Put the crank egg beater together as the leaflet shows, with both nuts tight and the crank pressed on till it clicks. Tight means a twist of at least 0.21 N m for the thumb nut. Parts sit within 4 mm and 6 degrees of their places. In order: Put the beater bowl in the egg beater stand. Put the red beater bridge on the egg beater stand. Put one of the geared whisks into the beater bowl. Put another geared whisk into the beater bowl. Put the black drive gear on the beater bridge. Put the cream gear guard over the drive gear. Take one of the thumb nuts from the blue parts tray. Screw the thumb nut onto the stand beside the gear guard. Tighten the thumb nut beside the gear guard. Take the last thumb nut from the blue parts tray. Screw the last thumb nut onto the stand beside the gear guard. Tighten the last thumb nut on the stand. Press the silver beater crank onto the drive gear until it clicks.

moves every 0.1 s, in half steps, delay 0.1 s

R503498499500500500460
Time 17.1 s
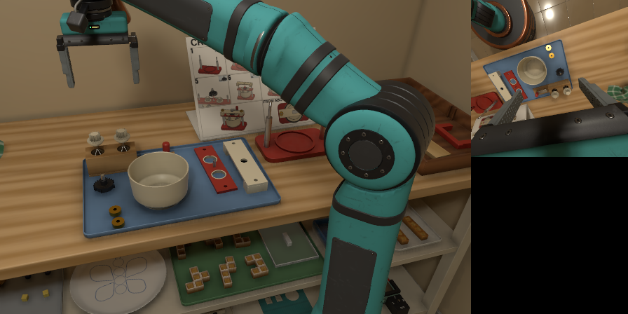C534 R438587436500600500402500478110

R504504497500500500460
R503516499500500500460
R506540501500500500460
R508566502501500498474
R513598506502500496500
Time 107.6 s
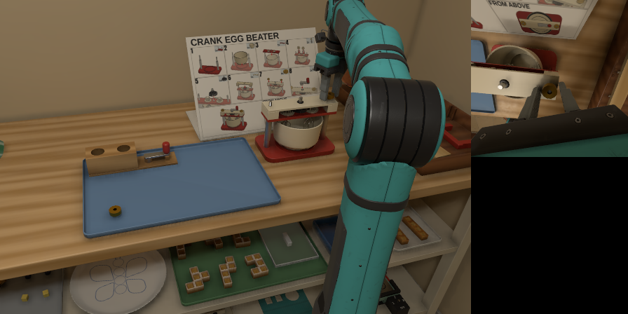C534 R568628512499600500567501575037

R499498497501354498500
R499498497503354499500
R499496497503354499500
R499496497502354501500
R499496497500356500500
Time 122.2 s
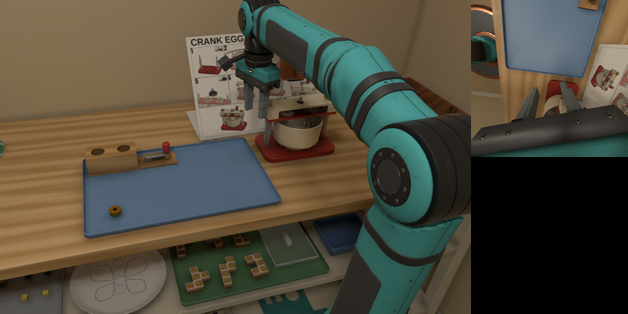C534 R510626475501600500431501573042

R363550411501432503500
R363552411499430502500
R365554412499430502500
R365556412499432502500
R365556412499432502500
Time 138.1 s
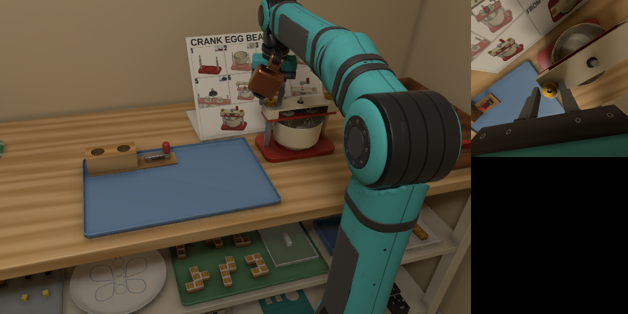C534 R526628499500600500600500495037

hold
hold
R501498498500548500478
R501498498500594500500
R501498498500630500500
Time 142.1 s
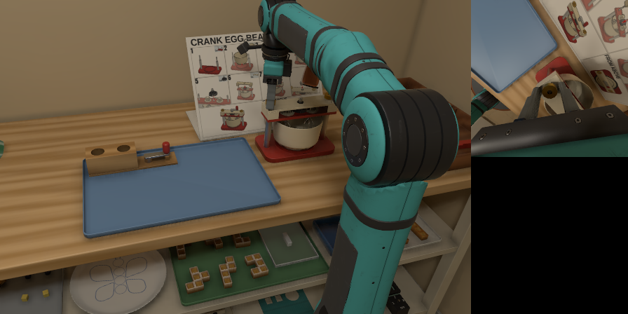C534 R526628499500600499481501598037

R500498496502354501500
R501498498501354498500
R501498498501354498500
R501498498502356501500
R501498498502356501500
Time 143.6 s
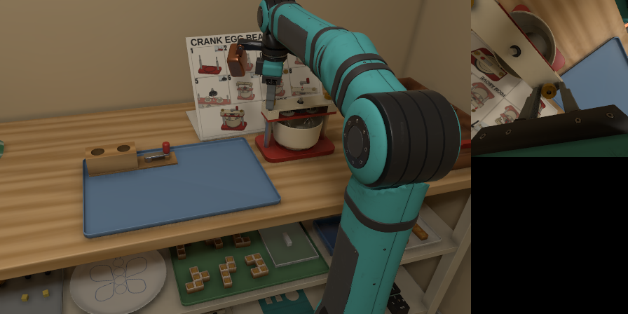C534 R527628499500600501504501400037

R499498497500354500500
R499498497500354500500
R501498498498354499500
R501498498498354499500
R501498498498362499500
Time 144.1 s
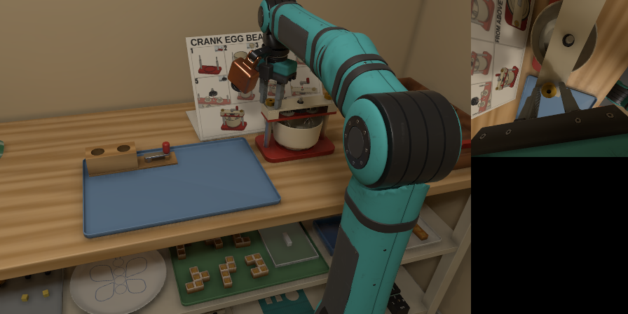C534 R526628499500600501588500453037

R501498498500400500500
hold
R501498498500480500500
hold
hold
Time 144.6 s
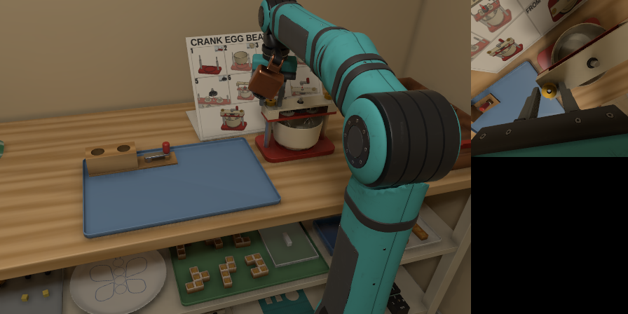C534 R527628499499600500600501495037

hold
R499498497500546500478
R498498499500592500500
R498498499500630500500
R501498498500642500500
R501498498500644500500
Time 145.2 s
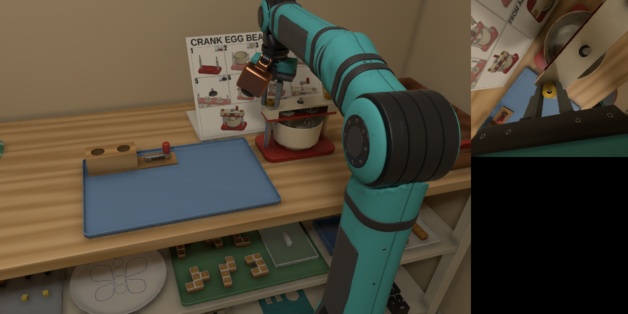C534 R526628499500600500580500440025

R501498498500646500500
R501498498500646500500
R502498496500646500500
R502498496500646500500
R502498496500646500500
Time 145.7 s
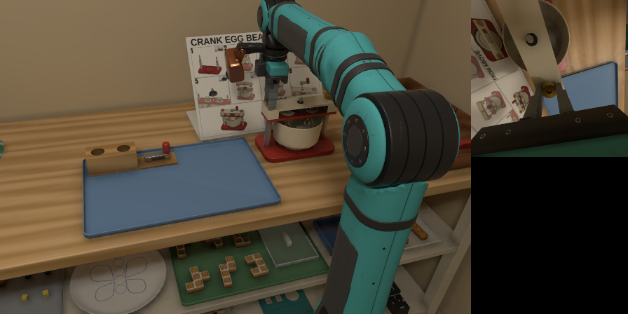C534 R526628499500600500489500401025

R502498496500646500500
R503498495500644500500
R503498495500644500500
R503498495500646500500
R501498494500646500500
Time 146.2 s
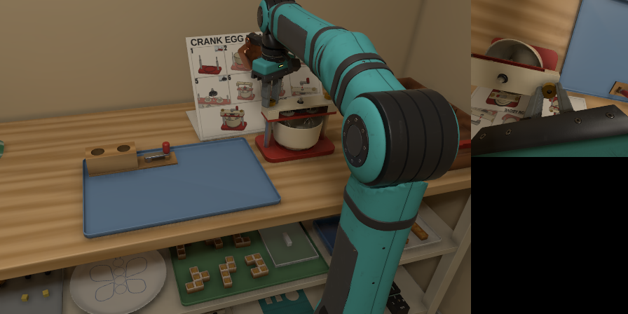C534 R526629499500600500414500449025

R501498494500646500500
R501498494500646500500
R501498494500646500500
R499498493498646499500
R499498493499646502500
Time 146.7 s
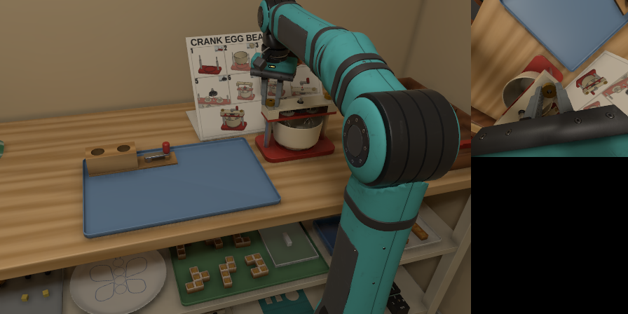C534 R527629499500600501412500548025

R498498495499646502500
R498498495499646502500
R498498495499644502500
R498498495499644502500
R497498496499644502500
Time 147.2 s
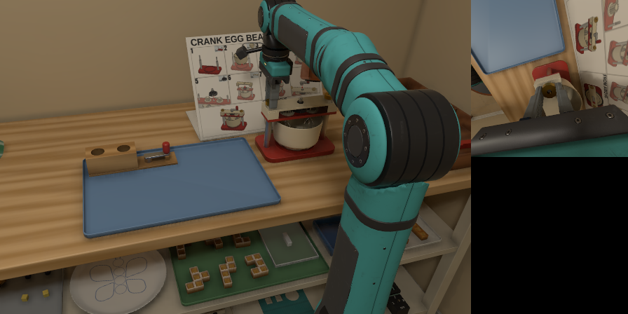C534 R527629499500600500507500600025

R497498496499646502500
R497498496499646502500
R497498496499638502500
R497498496499600502500
R497498496499548502512
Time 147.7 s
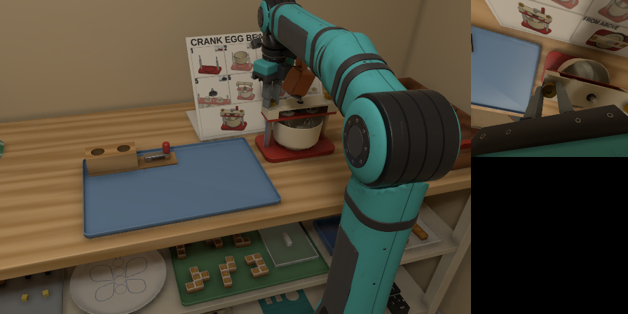C534 R527629499500600500583500556025

R498498499499478502500
R499498497499420502500
R501498498500382500500
R501498498500368500500
R501498498502364501500
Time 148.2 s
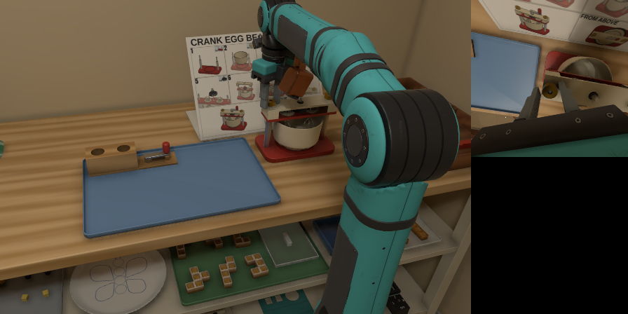C534 R526629499500600499562500579037

R501498498500364500500
R499496497500362500500
R499496497500362500500
R499498497502362501500
R501498498502364501500
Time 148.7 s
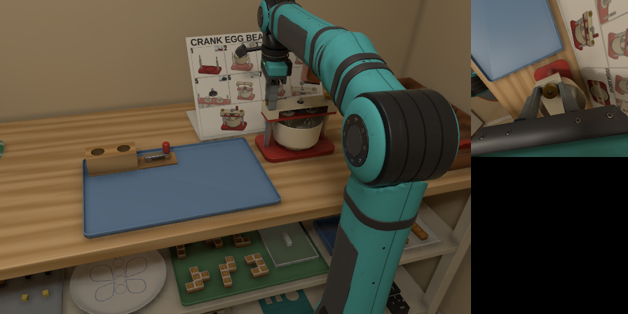C534 R526629499500600499470501595037

R501498498502364501500
R501498498500364500500
R501498498500362500500
R501498498500362500500
R501498498502362501500
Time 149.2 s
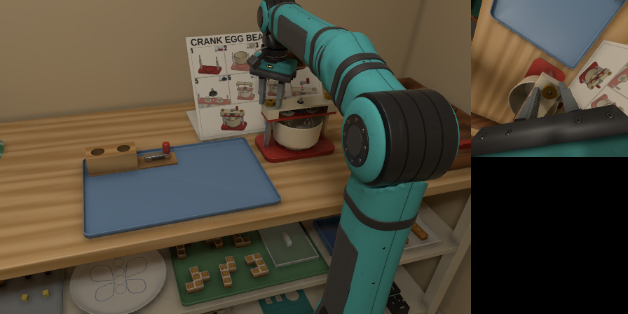C534 R526629499500600499404501528037

R501498498502364501500
R501496498502364501500
R501496498500364500500
R501498498500362500500
R501498498500370500500
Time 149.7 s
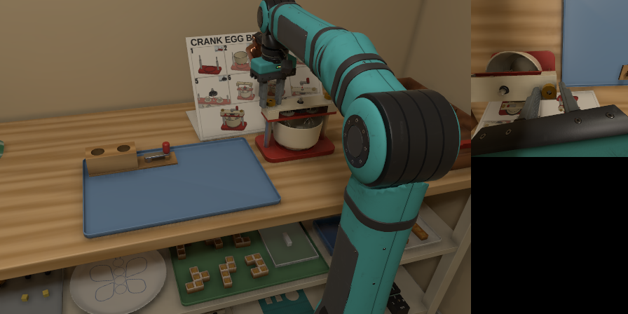C534 R527629499501600500429501429037

R501498498500406500500
hold
hold
hold
hold
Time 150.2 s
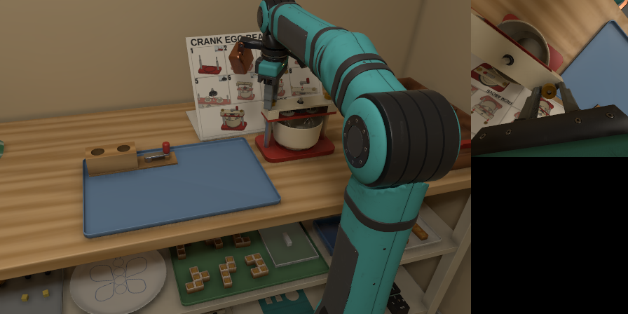C534 R527629499500600500463500407037

hold
R499498497500546500478
R499498497500590500500
R499498497500628500500
R499500497502642501500
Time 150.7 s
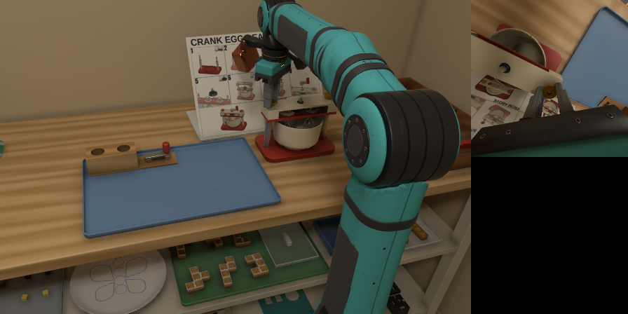C534 R527629499500600500424500435025

R499498497502646501500
R499498497500646500500
R499498497500646500500
R499498497500646500500
R499498497500646500500
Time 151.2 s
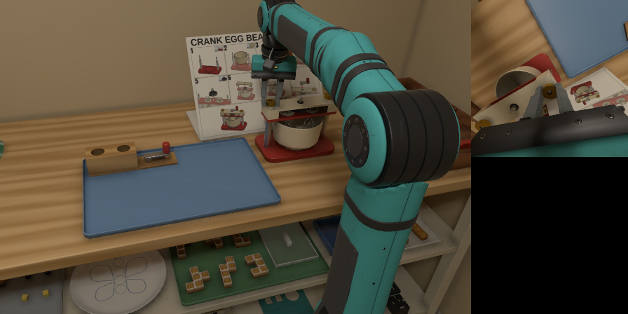C534 R527629499500600500402500522025

R499498497500642500500
R499498497500628500500
R500498496500612500500
R500498496500600500500
R500498496500592500500
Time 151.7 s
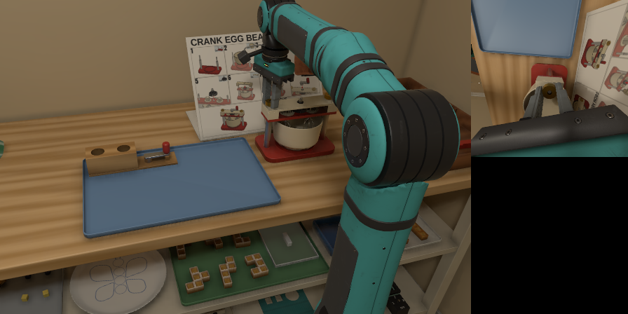C534 R526629499500600500455500589025

R501498498500500500500
hold
hold
hold
hold
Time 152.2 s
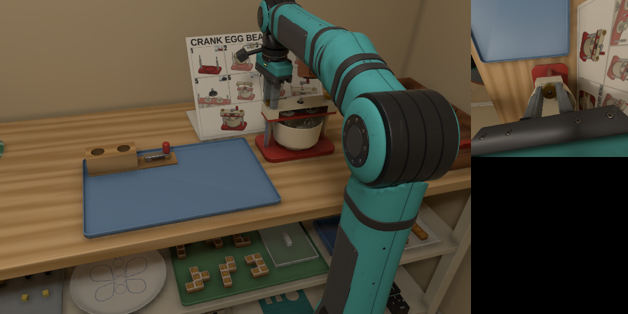C534 R526629499500600500456500590025

hold
R499498497500502500500
R499498497500510500500
R499498497500514500500
R501498498500516500500
hold
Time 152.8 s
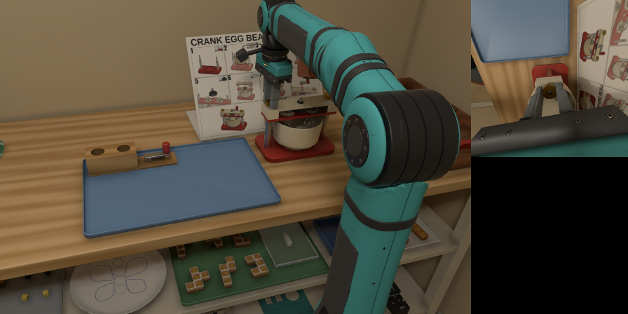C534 R526629499500600500460500592025

R501498498
hold
hold
R501498498500504500513
hold
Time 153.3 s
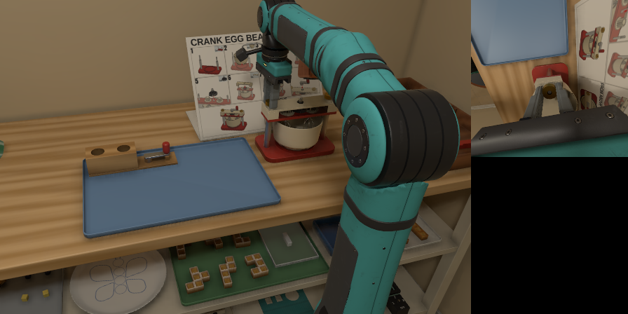C534 R526629499500600500462500593037

hold
hold
R499496497
R499486497
R496474496
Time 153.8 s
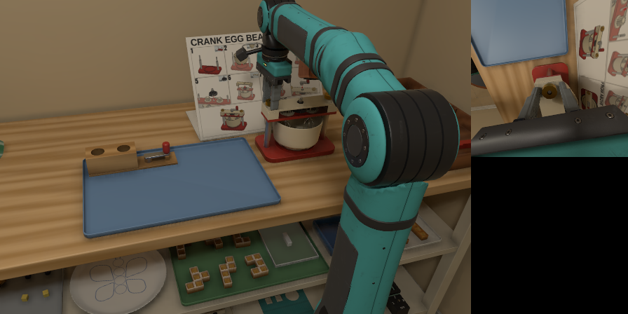C534 R526628499500600500463500593038

R483458494
R463452488
R429458480500502500500
R395470474
R367490466500504500500
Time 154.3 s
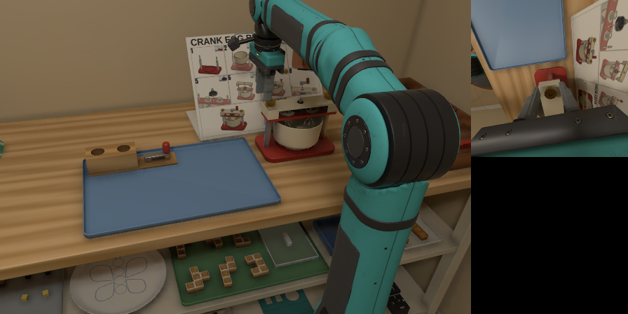C534 R514620496501600500464500593038

R351508463
R345526460499504502500
R342540458499506502500
R341552460499506502500
R339560459501506503500
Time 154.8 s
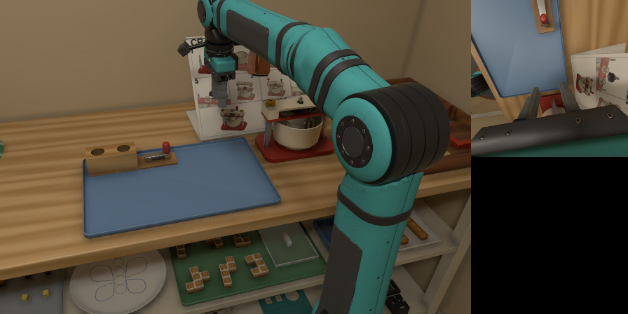C534 R486626489501600500467500595038

R341566460
R344568459501504503500
R357568464499504502500
R373564467499504502500
R403556474
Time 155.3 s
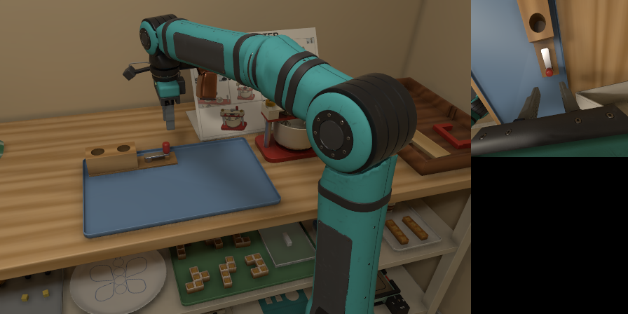C534 R453641482501600500471500596038

R429548480499502502500
R459536488
R479524494
hold
hold
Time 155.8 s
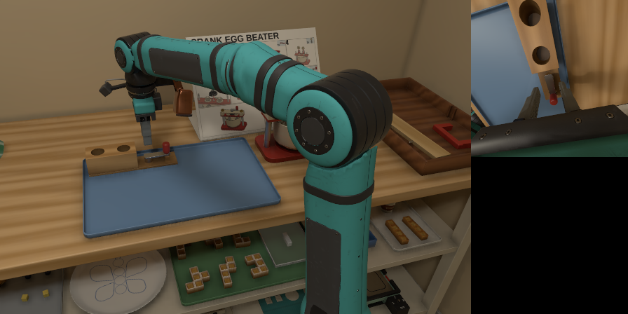C534 R445647480500600500471500596038

hold
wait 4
R504498500
hold
hold
hold
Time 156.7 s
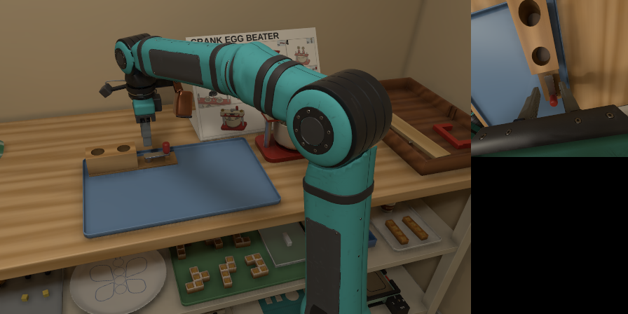C534 R445647480500600500471500596038

hold
R504508497
R504520497
R502536496
R501544498
R501550498
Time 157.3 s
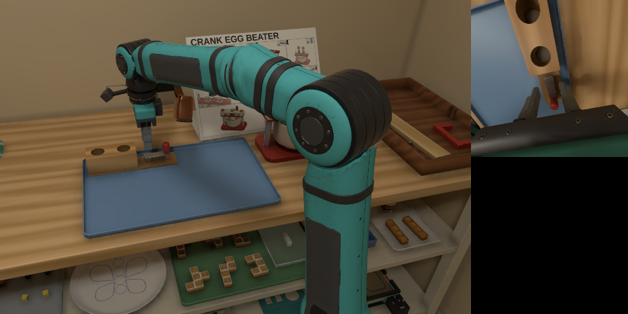C534 R445652480500600500471500596038

R502550496
R502544496
R502534496
R503522499
R503512499
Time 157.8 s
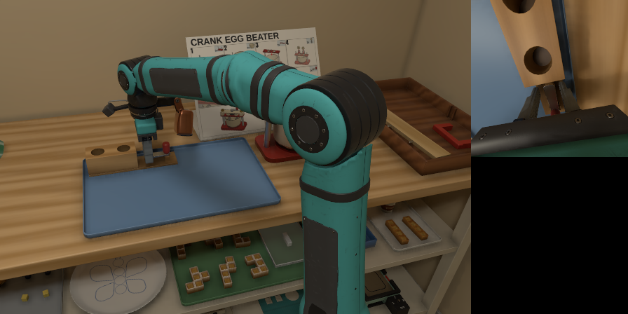C534 R445662479500600500471500596038

hold
hold
hold
R501498498500500500462
hold
hold
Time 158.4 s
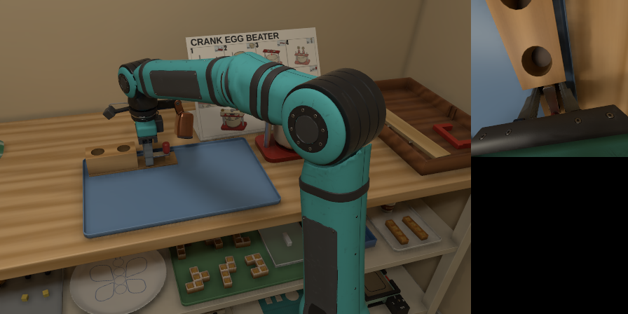C534 R445662479500600500471500596021

R503496499
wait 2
R503484499
R503470499
R509444500
R519422503
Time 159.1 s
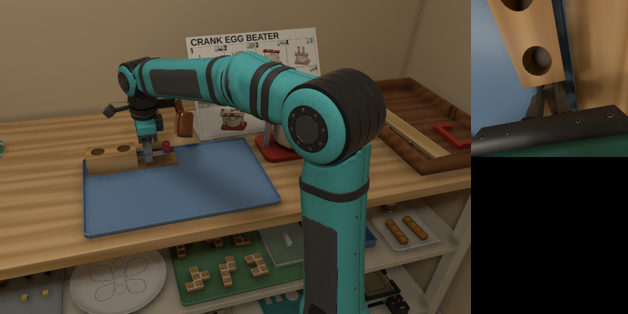C534 R446659480500600500471500596021

R545406509
R574400517
R610402526
R636406533
R652412536
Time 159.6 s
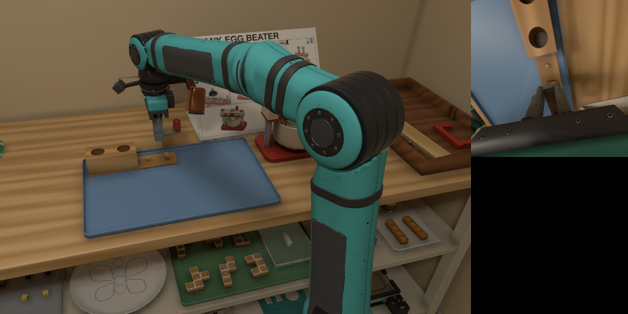C534 R461640484500600500471500596021

R660418538
R664422540
R665426541
R665432541
R666440539
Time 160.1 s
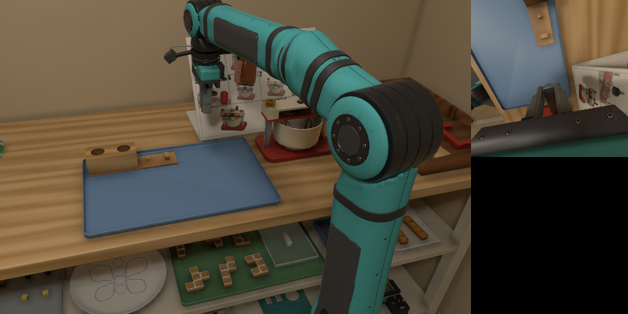C534 R490626491499600500471500596021

R666454539
R665466541
R664482540
R660494538
R648506534
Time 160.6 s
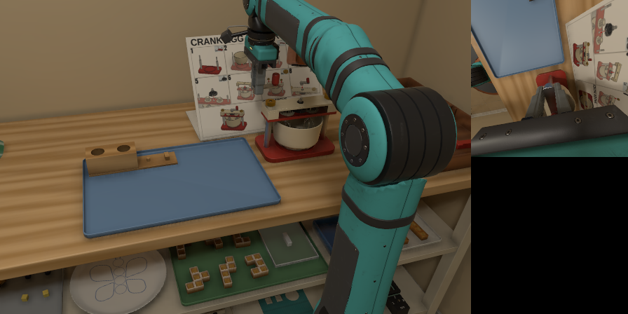C534 R523618499499600500471500596021

R631514533
R604520525
R576522518
R546520510
R522516505
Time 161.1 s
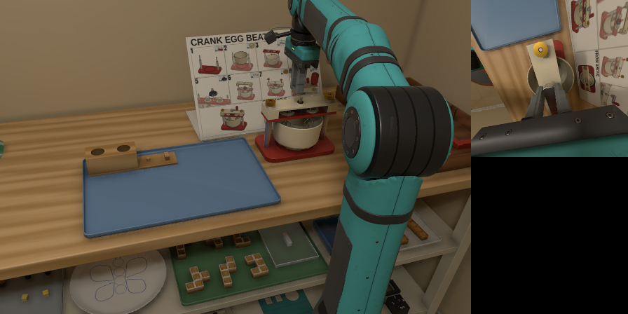C534 R546621505500600500471500596021

R509510500
R503504499
hold
hold
hold
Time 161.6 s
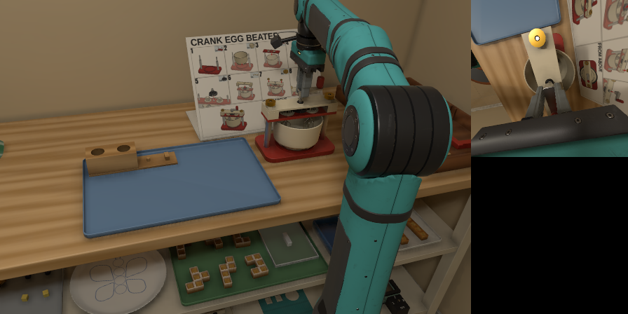C534 R548623505500600500471500596021

hold
hold
R497498496
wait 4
R498498499
R498500499
R498504499
R501508498
